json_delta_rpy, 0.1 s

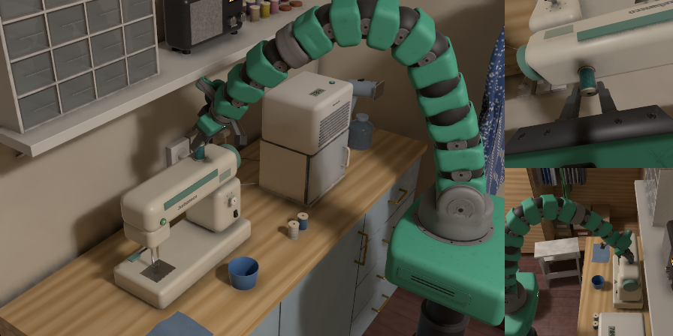R 641 200 325, 57 0 -82, -2 100 -1, 31. Camera -242 1227 1052, 49 -71 -51, -82 -58 1

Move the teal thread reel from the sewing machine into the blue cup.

{"arm": {"position": {"x": -0.1, "y": 0.0, "z": 9.0}, "grip": 0.19}}
